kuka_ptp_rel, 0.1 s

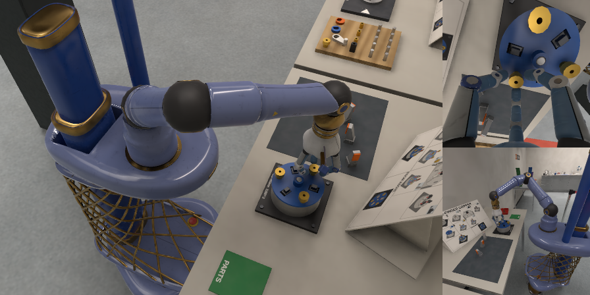R joints 39 47 74 104 -49 69 -118, 498 88 947, 0 0 -100, -98 20 0, 32, tips 0 -24 147, 21 12 146, -21 12 147. Torso joints 510. Base. Camera 550 -569 1817, -27 56 -78, 91 42 -2

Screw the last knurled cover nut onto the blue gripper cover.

PTP_REL {A1 0.02, A2 0.00, A3 -0.02, A4 -0.02, A5 0.02, A6 -0.01, A7 -0.05}
GRIP(31.5)
